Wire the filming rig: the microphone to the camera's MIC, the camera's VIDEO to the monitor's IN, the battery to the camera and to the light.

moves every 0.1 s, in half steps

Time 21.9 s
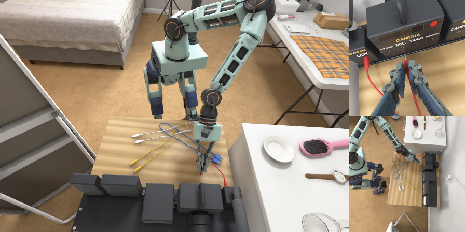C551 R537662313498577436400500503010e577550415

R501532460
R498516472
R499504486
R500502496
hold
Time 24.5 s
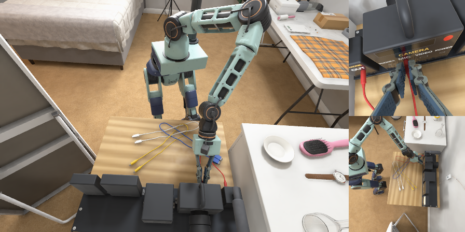C551 R537666303500578437400500501010e572555405

R500498500e510508505
Re506504504
R498498500
hold
hold
R500498500500500500510
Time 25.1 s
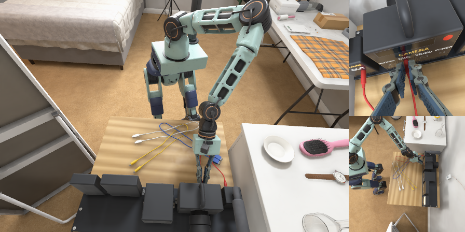C551 R537666303500577436400500501010e573556406

R500498500500500500507
hold
hold
hold
R500500500
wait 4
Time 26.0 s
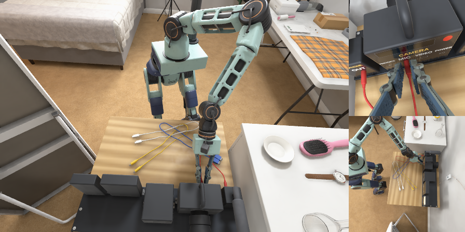C551 R537666303500577436400500501017e573555406

R501486514
R502470530500496500500
R509460543500478500500e506470530
R516462549500456500513e502476520
R526470550500440500500e490480503
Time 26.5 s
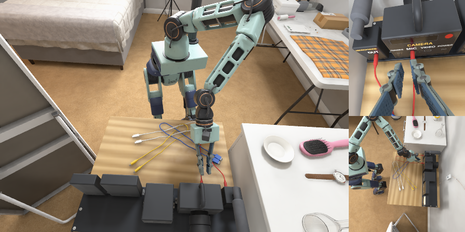C551 R539657313513577437402500479018e574550411

R532480548500434500500e479486486
R540494545502430500500e476498474
R546502545502428500500e475506468
R547508542500428500500e477514464
R545516541500432500500e481522463
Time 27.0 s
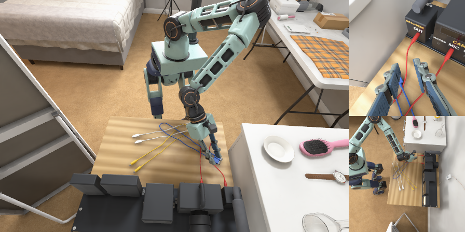C551 R551657325548577458434500425030e568549405

R541532535502454500500e494528474
R534544529502478500500e505528488
R519540519500492500500e507526491
R507530508
R498516500
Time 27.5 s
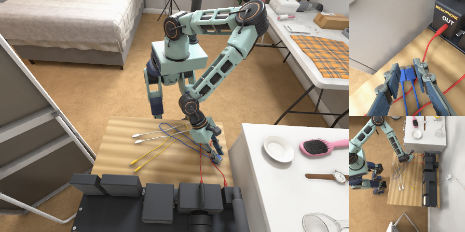C551 R556666330554577466447500415030e569556401

hold
hold
hold
R497508514500502500483
R494518531500504500500
R493524537500506500500
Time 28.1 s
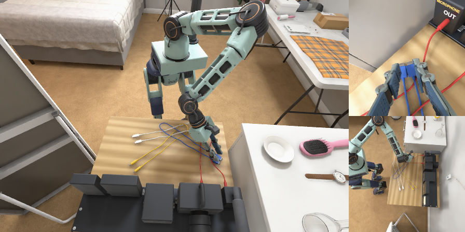C551 R556668333554577465446500416024e569556401

R493524535500506500500
R494526527500504500500e512518503
R495524518e510522499
R499522508e504516496
R500516502
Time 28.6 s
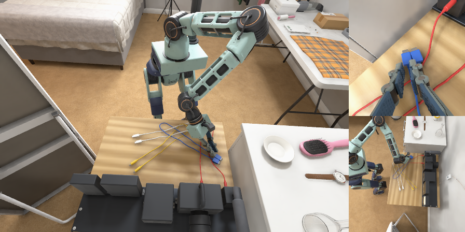C551 R555674339553577463443500418013e571560402

R500510500
hold
hold
R500500500500500500487
hold
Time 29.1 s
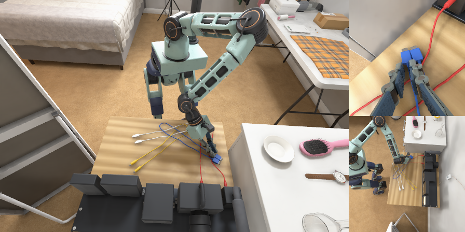C551 R555675339553577464443500418010e571561401

hold
hold
hold
hold
hold
hold
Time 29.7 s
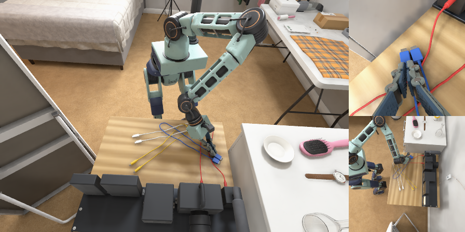C551 R555675339553577464443500418002e571561401

R507496510
R512494519
R514498521
R511502517502500500510
R507502510
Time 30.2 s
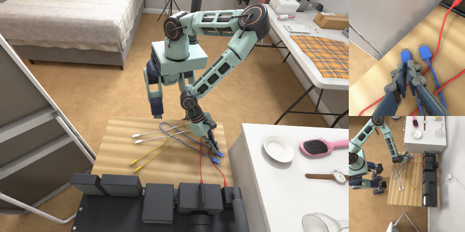C551 R557675343553577464443500418008e573559404

R502500504500500500500
R500500500
R500498500
R500486500
R500472498500500500517
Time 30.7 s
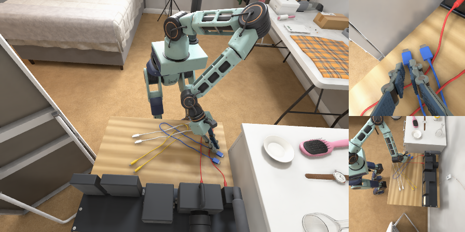C551 R558673344553577464443500418013e573558405

R504468494e501478514
R509476491
R513486487
R511494489
R508498493
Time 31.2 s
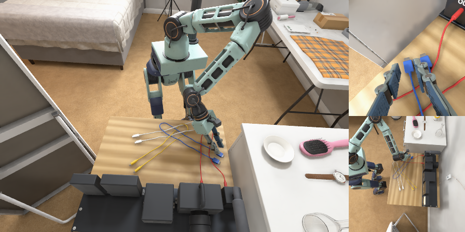C551 R560668341552577464443500418030e573554407

hold
hold
hold
R504510496
R508522493
R506528494
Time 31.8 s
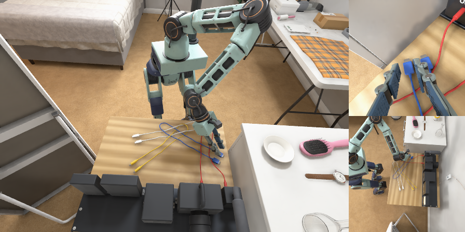C551 R561671340553577464443500418030e573555406

R502526498
R500520500e506520496
R500516500
hold
R500502498
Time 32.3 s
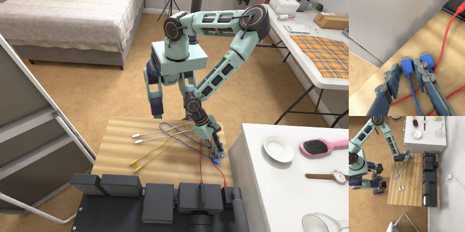C551 R561676340553577464443500418030e574560405

hold
R500500500500500500470
hold
hold
hold
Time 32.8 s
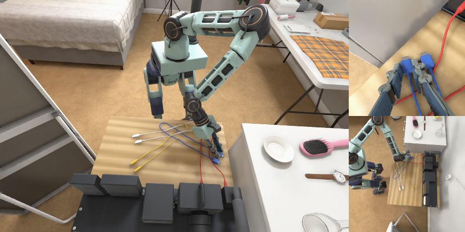C551 R561676340553577464443500418020e574560405

hold
hold
hold
hold
R498480502
R492458505500502500500
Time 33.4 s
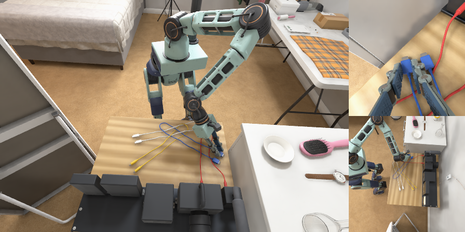C551 R561673340553577463443500418020e574558405

R480434504500504500500e489452519
R464424501500508500500e484444521
R437434493500518500500e475450508
R413454487500526498500e469466490
R398476482500528498500e466488473
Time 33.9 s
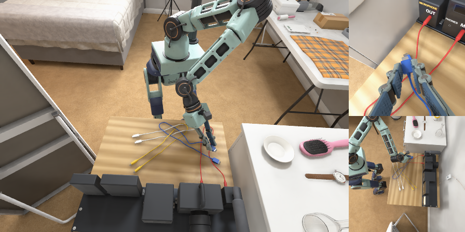C551 R545657338547577456431500428020e569546408

R394492480500530500500e465502465
R394498478500532500500e465506463
R392500478500532500500e465508461
R392500478498532500500e463508463
R392498478498530500500e461512463
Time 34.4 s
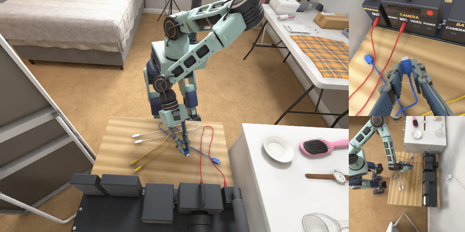C551 R516656333533576444413500450020e558547398

R392498480500530500500e461512465
R394498480500532500500e463510469
R392498478498532500500e459510469
R392498478498530502500e460512471
R394498480498530502500e460512473
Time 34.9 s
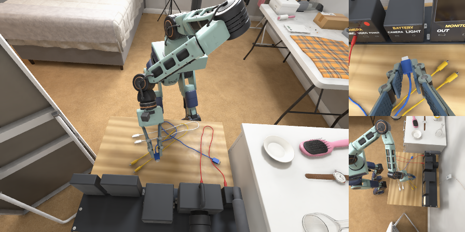C551 R487656327516576436403500476020e546550389

R394498480498532500500e458512473
R392498478498532500500e458514473
R396502476500530500500e458518475
R405514467500526502500e458528473
R421528458498518502500e460538471
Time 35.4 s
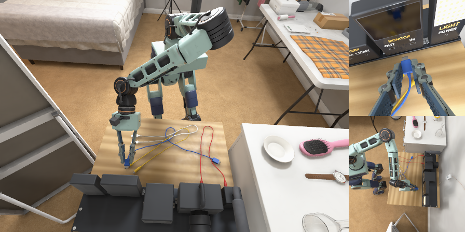C551 R459658320499575434400500502020e534555381

R452538452498510502500e470544474
R482540453e485542481
R501528464e497528490
R504514474
R501504486
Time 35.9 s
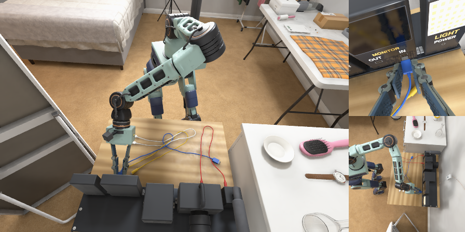C551 R455665311496575434400500505020e529564377

hold
hold
hold
R502506498502500500500
R504510494504500498500
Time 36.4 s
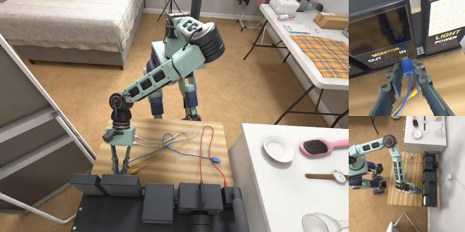C551 R455666310497576435400500505020e529564377

R501506492504500498500
R500502494502500500500
R499500492
R499500490
R499500488
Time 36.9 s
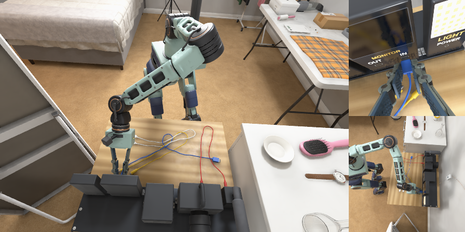C551 R455666308497577436400501505020e528564376

R499500486
hold
hold
hold
R501500482
R500498476
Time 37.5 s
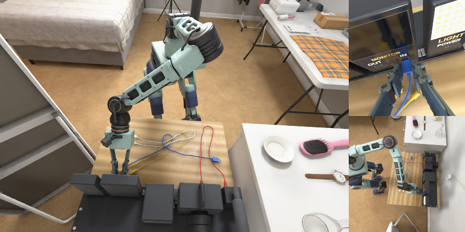C551 R455666308497577437400501505020e527564376

R500498472
R500498470
hold
R500498478
hold
hold
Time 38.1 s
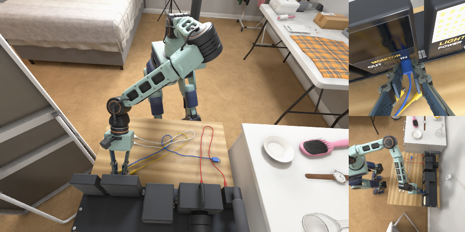C551 R455666307497578437400501505020e527564376

R501500488e510510499
R502500496
R502500500
R502500502
hold
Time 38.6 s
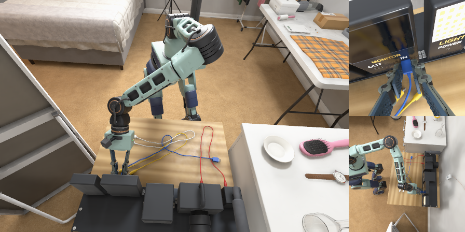C551 R455666307497577436400500505020e528565376

hold
R502500500500500500510
R502500500500500500506
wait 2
R502498500
hold
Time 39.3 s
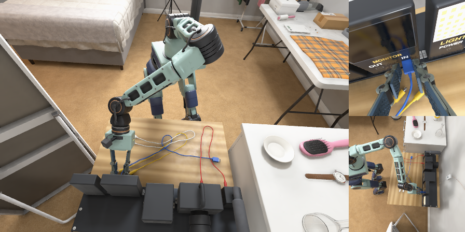C551 R455666307497577436400500505026e528565376

hold
hold
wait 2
R499486514
R504470530
R521456544500494500500
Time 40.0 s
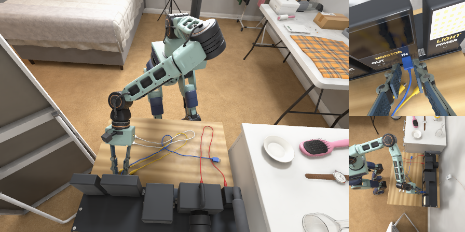C551 R456662311497576436400500505026e529562377

R542454551500484500504e526454524
R571464543500470500500e528464522
R595482531502458500500e527476518
R606496520502452500500e525486514
R608504516502450500500e523494510
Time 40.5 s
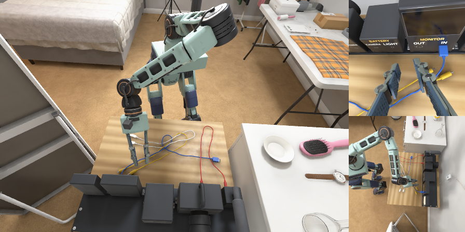C551 R478656320518577438404500472030e537553383

R609506514502450500500e523498510
R609506514502450500500e525500510
R609504514502450498500e525500510
R609504514500450498500e525502510
R605504514500452500500e529504512
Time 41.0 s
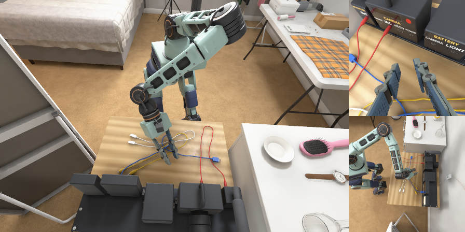C551 R508657324543577453426500432030e544553386

R607504514500452500500e529504512
R607504514502452500500e529506512
R608506516502450500500e529508512
R608506516500450500500e531510514
R606506516500454500500e531510514
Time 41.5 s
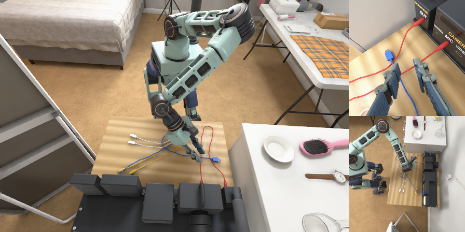C551 R537658328559578477464500407030e553555390

R603510514500462500500e533512515
R595516513500472500500e535512517
R573528510500484500500e529518512
R549538506e520522504
R522536502
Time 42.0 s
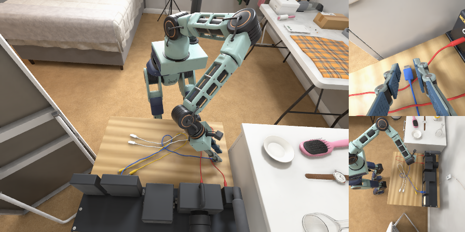C551 R556665330561578489481500402030e561559393

R508524501
R500514500
hold
hold
hold
R498514504
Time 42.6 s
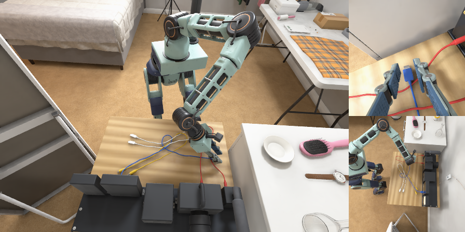C551 R557668330562578488481500402030e561561392

R497528508500498500500
R494534506
R494530502
R490520503
R488512503
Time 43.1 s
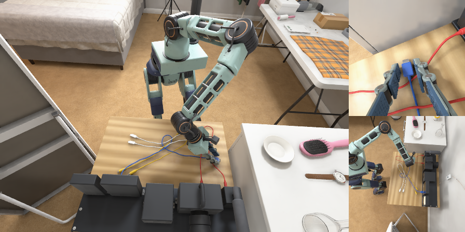C551 R555675331562578489482500402030e560565390

R490506503
hold
hold
R500500500500500500470
hold
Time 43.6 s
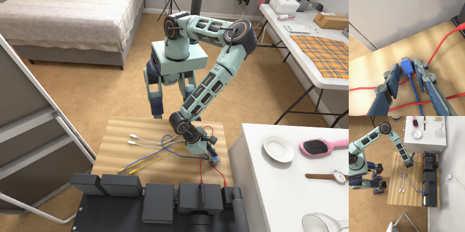C551 R554675332562578489482500402030e559566389

hold
hold
hold
hold
hold
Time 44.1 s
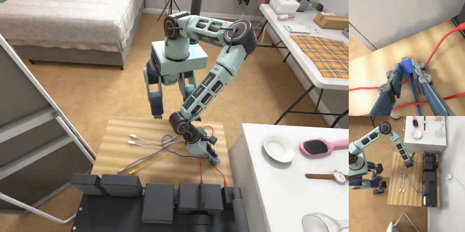C551 R554675332562578489482500402020e559566389

hold
hold
hold
R498480500e504494506
R494460500500504500500
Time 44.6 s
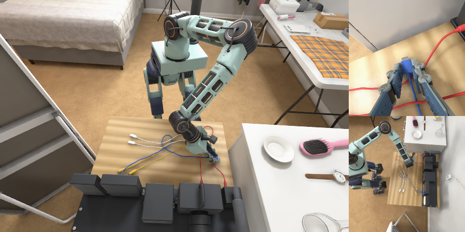C551 R554673332562578488481500402020e560565390

R488442499498520504500
R480436496496538506500
R471440490496554506500e529434558
R463452485496562506500e531446560
R456468479496566504500e526458554
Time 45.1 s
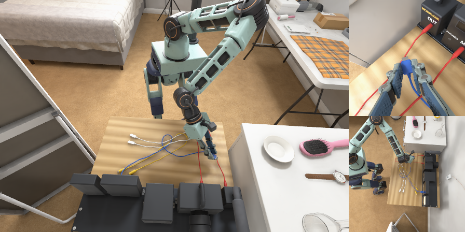C551 R546658329546580462442495419020e566550402

R452478476496568502500e524470546
R450486474496568498500e521482536
R448492474496568496500e520490531
R450500472496568494500e518498525
R454506469496566494500e517504519
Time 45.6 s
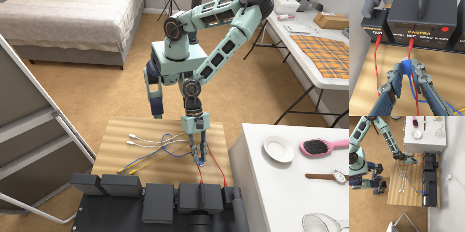C551 R533656321516577439405496470020e571545411

R459514465495564492500e515512509
R467524460497560492500e512520497
R481534455498540494500e507532481
R494538454498516498500e500538470
R499530462e496532472
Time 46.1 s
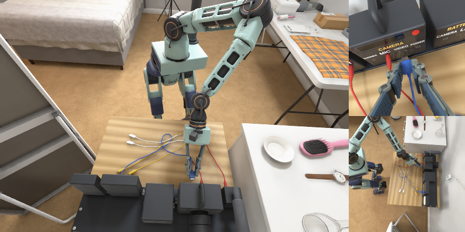C551 R527664310496576435400501506020e573552408

R500514474e497518482
R501504488
hold
hold
hold
R502506498504500500500
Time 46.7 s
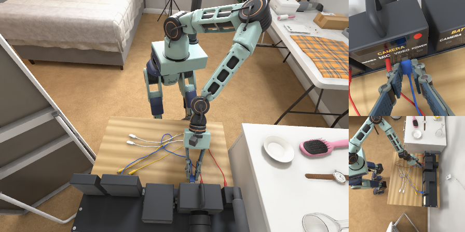C551 R527665308497575434400501506020e572554406

R504510494506500502500
R503508488
R501502488
R499500490
R499498490
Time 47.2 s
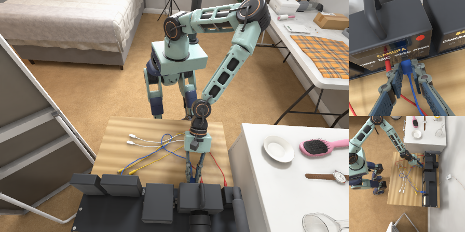C551 R527666306496577437400500506020e569553403

R501500488
R501500486
hold
hold
R501500482
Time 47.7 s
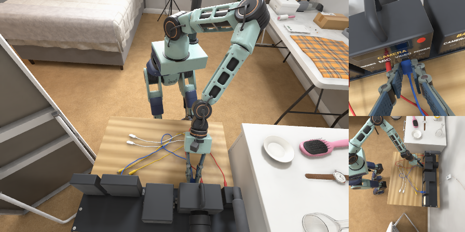C551 R527666305496578437400500506020e568552402

R500498476
R500498474
R500498472
R500498476
hold
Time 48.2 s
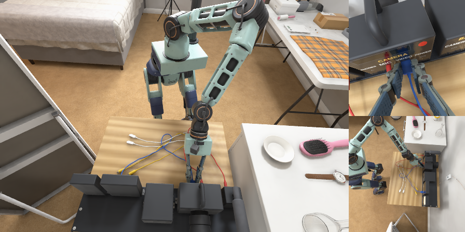C551 R527666303496579438400500505020e565551401

hold
R501498488
R500500496
R500500500e519516509
R500500502e515512507
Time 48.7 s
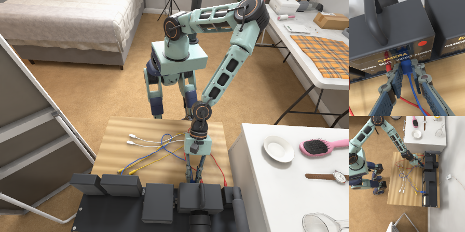C551 R527666303497578437400500505020e567553402

Re508506503
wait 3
R500498502500500500510
R500498500500500500506
hold
hold
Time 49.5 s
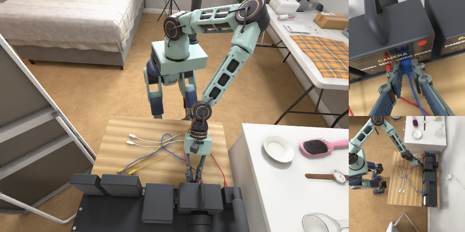C551 R527666303496577437400500506020e568554402

hold
hold
hold
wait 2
R501486516
R498468532500504500500
